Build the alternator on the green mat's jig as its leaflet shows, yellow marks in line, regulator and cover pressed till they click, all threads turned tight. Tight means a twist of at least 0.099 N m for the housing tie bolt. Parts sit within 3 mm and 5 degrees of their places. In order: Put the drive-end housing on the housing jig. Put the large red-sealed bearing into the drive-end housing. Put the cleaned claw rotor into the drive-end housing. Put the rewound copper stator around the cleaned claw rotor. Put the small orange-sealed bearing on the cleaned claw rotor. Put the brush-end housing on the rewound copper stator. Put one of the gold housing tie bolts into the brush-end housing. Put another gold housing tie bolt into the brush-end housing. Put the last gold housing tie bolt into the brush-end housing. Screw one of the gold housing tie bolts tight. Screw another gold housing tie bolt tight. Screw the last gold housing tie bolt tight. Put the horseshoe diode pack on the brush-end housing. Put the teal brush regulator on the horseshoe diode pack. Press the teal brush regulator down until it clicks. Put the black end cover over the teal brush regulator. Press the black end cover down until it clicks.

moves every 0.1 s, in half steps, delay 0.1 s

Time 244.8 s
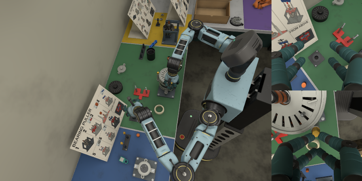C561 R529756394496600492587500451004t517490630i519510630m481505630r481495630e571704464 L464740353461574555581500558047t519532631i519468631m481468631r481532631e525705259

R503494512503522501500t503520489i498472482
Ri498472482
Ri498472482
R508496512502502499500
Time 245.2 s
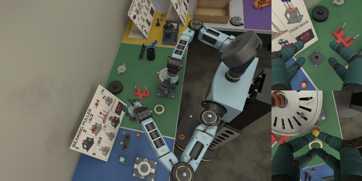C561 R528756394495600492582500443003t517490630i519510629m481505630r481495630e571703464 L464740353461574555581500558047t519532631i519468631m481468631r481532631e525705259

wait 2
R508494512t501510495i500485492m500484491r500516491
R508492512t499500500i500501500m500501500r500501500
Rt500498500i500502500m500502500r500498500
Rt501496500i500503500m500504500r500496500
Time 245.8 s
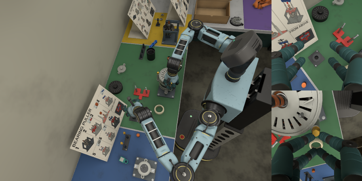C561 R528755394495600492582500442006t516489631i519512630m481507630r481494630e571703464 L464740353461574555581500558047t519532631i519468631m481468631r481532631e525705259

Rt501494500i500506500m500509500r500490500
Rt502494499i500507500m500509500r500490500
Rt501495500i500506501m500508501r500492501
Rt501499501i500501501r500495501
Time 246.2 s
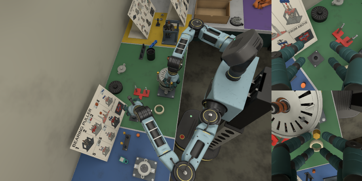C561 R529755395495600493581500442020t518482630i519518630m481515630r481485630e571703464 L464740354461574554581500558047t519532631i519468631m481468631r481532631e526705259

hold
R505498502500494500500
R511496499500458500500m500501500
R515494495500416500500
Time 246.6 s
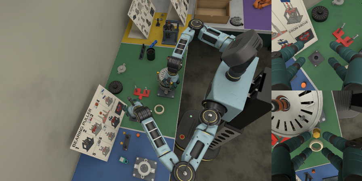C561 R529755395495600493583500444021t518481631i519518631m481518631r481482631e571703464 L464740354461574554581500558047t519532631i519468631m481468631r481532631e526705259

R520498495500388500500
R521504497500376500500t500506500i500495500m500495500r500505500
R521506501500374500500m500495500
R520506504500380500500t500506500i500495500m500495500r500505500
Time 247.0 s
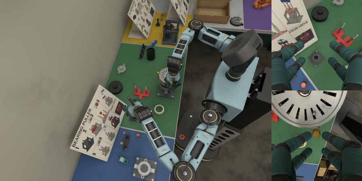C561 R531755394501600492600500506016t519484632i519516631m481516631r481484631e571704464 L464740354461574554581500558047t519532631i519468631m481468631r481532631e526705259

R515504504500416500500t500506500i500495500m500495500r500505500
Rt500501500i500500499m500495500r500505500
Rm500495500r500505500
Rt500500499i500500499m500495500r500505500
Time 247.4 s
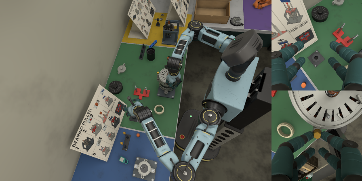C561 R533755395504600493587500550012t519487632i519515631m481510631r481490631e571705464 L464740354461574554581500558047t519532631i519468631m481468631r481532631e526705259

Rm500495500r500505500
Rt500503499m500499500r500501500
Rt500512495i500486494m500488493r500513493
Rt500520490i500474487m500476485r500524484
Rt500524487i500468481m500470479r500531478
Rr500529479
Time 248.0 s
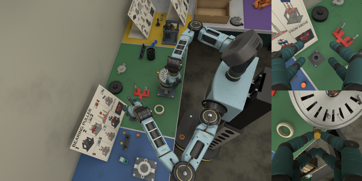C561 R533756395504600493587500550008t519489631i519513630m481505630r481495630e571705464 L464740354461574554581500558047t519532631i519468631m481468631r481532631e526705259

Rt500522488
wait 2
R498498501500538500500
R493498499500574500500
R488498499500602500500
R488498499501606502500e500488500
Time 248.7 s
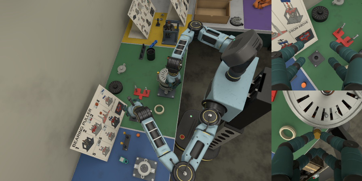C561 R533756394503600492594500533007t518489630i519513630m481505630r481495630e571705464 L464740354461574554581500558047t519532631i519468631m481468631r481532631e526705259

R494498501501576502500e499490498
R497498504501540502500
R502498508500514500500
hold
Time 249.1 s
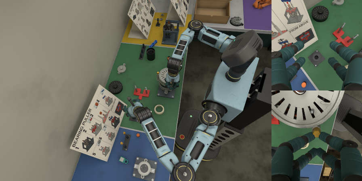C561 R530756393499600492599500486005t518490630i519511629m481505630r481495630e571704464 L464740353461574555581500558047t519532631i519468631m481468631r481532631e526705259

hold
hold
R500496509500532500500
R496494511500560500500
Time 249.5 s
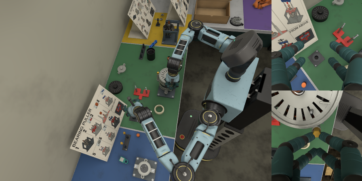C561 R530756393499600491599500484005t518490630i519511629m481505630r481495630e571704464 L464740353461574555581500558047t519532631i519468631m481468631r481532631e525705259

R496494511500556500500
Ri499472483
hold
hold
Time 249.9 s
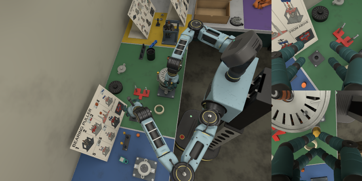C561 R529756394496600491591500458004t517491630i519511629m481505630r481495630e571704464 L464740353461574555581500558047t519532631i519468631m481468631r481532631e525705259

hold
R504496509503514501500
R502494510503526501500i499472483
R504494509502524499500i498472483
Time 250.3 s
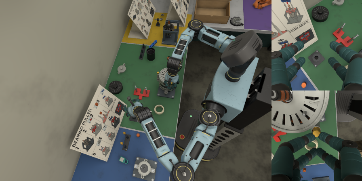C561 R529756394496600491589500455004t517491630i519511629m481505630r481495630e571703464 L464740353461574555581500558047t519532631i519468631m481468631r481532631e525705259

R504494509502514499500i498472483
R507494510i498473483
Ri498473483
Ri498473483
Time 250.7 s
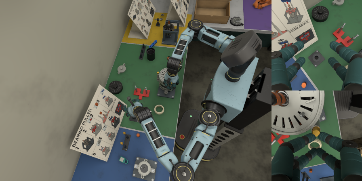C561 R528756394495600492584500446003t517491630i519510629m481505630r481495630e571703464 L464740353461574555581500558047t519532631i519468631m481468631r481532631e526705259

Ri498473483
R507494510502510499500i498473483
R504496514502532499500t503520489i497473483
R504496514502538499500i497473483
R506494513502528499500
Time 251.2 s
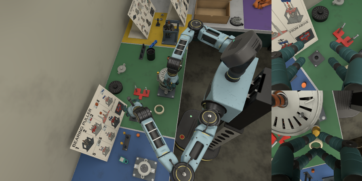C561 R528756394495600492580500440002t517491630i519510629m481505630r481495630e571703464 L464740353461574555581500558047t519532631i519468631m481468631r481532631e525705259

Rt501519489i500474484
hold
hold
hold
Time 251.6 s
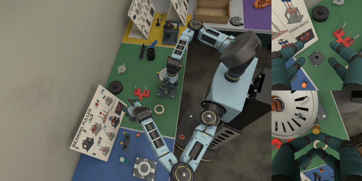C561 R527756394494600493572500431000t517494629i519507628m481505630r481495630e571703464 L464740353461574555581500558047t519532631i519468631m481468631r481532631e526705259

Rm500471480r500529480
R512494512t501511494i500483490m500480487r500521487
Rt501498499i500499499m500498497r500502497
Rt501489502i500510503m500512501r500488501
Rt501488502i500512503m500513502r500487502
Rt501489502i500512502m500511502r500489502
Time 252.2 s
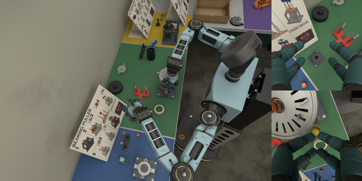C561 R527755395494600494572500431010t517486630i519512630m481510630r481490630e571703464 L464740353461574555581500558047t519532631i519468631m481468631r481532631e525705259

Rt502494501i500506501
Rt501499500i500502500
Ri500499500
Rt500502500
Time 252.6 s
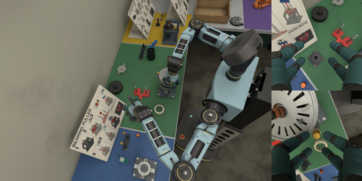C561 R528755396494600494572500431024t519480632i519520631m481518631r481482631e571702464 L464740354461574555581500558047t519532631i519468631m481468631r481532631e526705259

R504498498
R501500497t500501500
hold
hold
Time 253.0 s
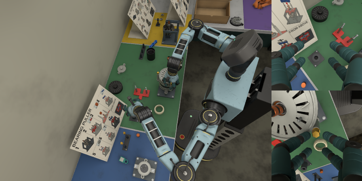C561 R528755395494600494572500431021t519481631i519519631m481518631r481482631e571702464 L464740354461574554581500558047t519532631i519468631m481468631r481532631e526705259

hold
hold
hold
R510496498500454500500
R515494495500406500500
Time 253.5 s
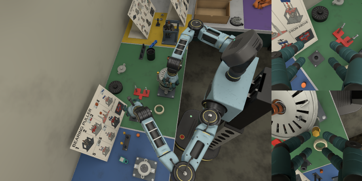C561 R527755395494600494572500431021t519481631i519519631m481518631r481482631e570702463 L464740354461574554581500558047t519532631i519468631m481468631r481532631e526705259

R522496494500372500500
R522502496500360500500t500506500i500494500m500495500r500506500
R524506500500358500500
R521508503500366500500t500506500i500494500m500495500r500506500
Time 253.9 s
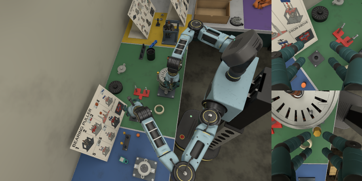C561 R530755394499600492599500488019t519483631i519518631m481518631r481483631e570704464 L464740354461574554581500558047t519532631i519468631m481468631r481532631e526705259

R515506504498406501500t500506500i500499500m500495500r500506500
Rt500506500i500499499m500495500r500506500
R504500503500484500500t500501500m500495500r500506500
Rt500500499m500495500r500506500
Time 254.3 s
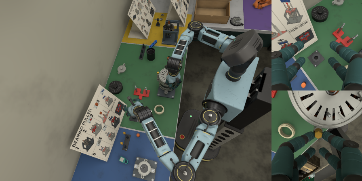C561 R533756394504600492588500548011t519490632i519517632m481511631r481490631e570705464 L464740354461574554581500558047t519532631i519468631m481468631r481532631e526705259

Rm500495500
Rt500506498i500492497m500495497r500506497
Rt500514494i500481492m500484491r500516490
R503500501500502500500t500520490i500472486m500475484r500526483
Rt500521488i500469483m500473482r500527481
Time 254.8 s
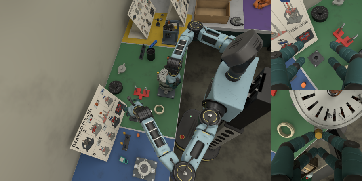C561 R533756394504600493587500549009t519491631i519516631m481507631r481496631e570705463 L464740354461574554581500558047t519532631i519468631m481468631r481532631e526705259

Rt500520489r500526482
Rm500474483
Rt500519490
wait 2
R499498498498534501500
R495498498498568501500
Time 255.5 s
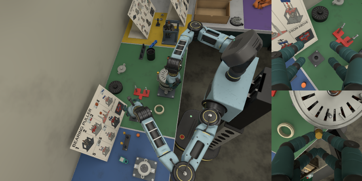C561 R533756394504600493587500548007t519492630i519515631m481506630r481496630e570705463 L464740354461574554581500558047t519532631i519468631m481468631r481532631e526705259

R490498498500592500500
R490498498500596500500
R493498499501570502500
hold
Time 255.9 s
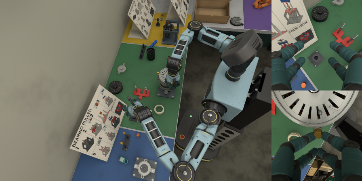C561 R531756393501600491600500505006t518492630i519514631m481506630r481496630e570705464 L464740354461574554581500558047t519532631i519468631m481468631r481532631e526705259

Ri500474485
hold
R504498505
hold
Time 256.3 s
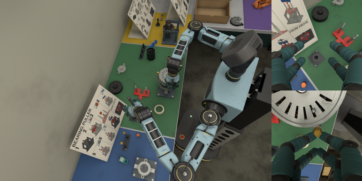C561 R530756393499600491599500489003t518492630i519512630m481506630r481496630e571705464 L464740353461574554581500558047t519532631i519468631m481468631r481532631e526705259

R501498506500520500500e499490498
R497496508500556500500
R495494509500568500500
R497494508502550499500
